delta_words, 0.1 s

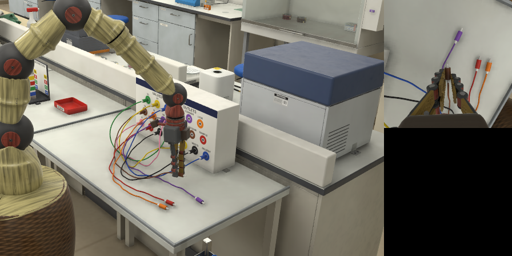R -17 808 1498, 6 100 -2, -39 0 -92, 12. Base. Camera 889, 2 39 92, 100 -4 0

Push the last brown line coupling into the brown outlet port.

R left 1 up 12 away 38 ccw 16 tipleft 1 close 11 B500500500
